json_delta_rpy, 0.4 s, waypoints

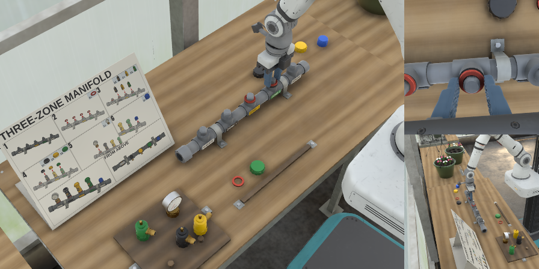R 530 -15 87, 0 0 -100, -9 -100 0, 32. Base. Camera -47 947 1228, 41 -46 -79, -75 -67 0

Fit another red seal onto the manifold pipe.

{"arm": {"position": {"x": -0.8, "y": -0.4, "z": -17.2}, "rotation": {"roll": 0.0, "pitch": 0.1, "yaw": 0.0}, "grip": 0.20}, "base": {"forward": -0.2, "left": 0.0, "turn_left": 0.0}}
